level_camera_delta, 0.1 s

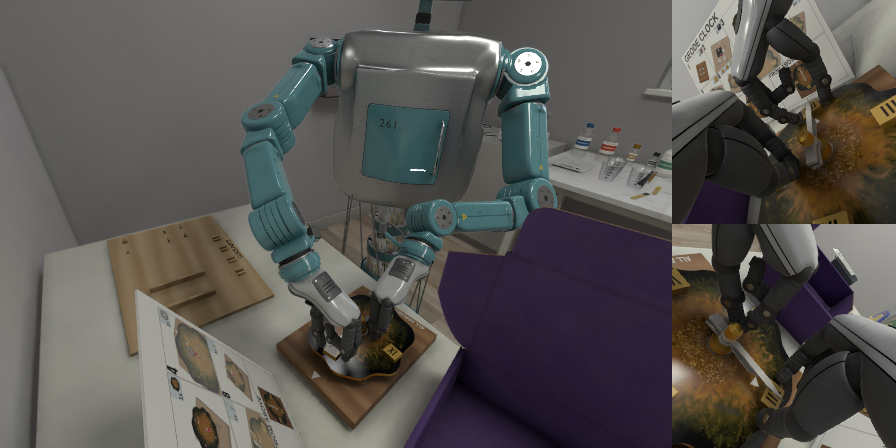R 18 430 345, 0 100 -7, 80 -4 -60, 19, tips 14 23 124, 15 71 126, 6 43 74. L 94 432 381, -15 96 -23, 49 27 83, 0, tips 14 -46 122, 17 -54 126, 7 -44 64. Base. Camera 1288, 2 50 87, 100 -5 0

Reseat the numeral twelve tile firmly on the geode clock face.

R499505499500500500501t502499500i500500500m500500500 L502512498501500499500t502492496i502512495m500499499 B500500500
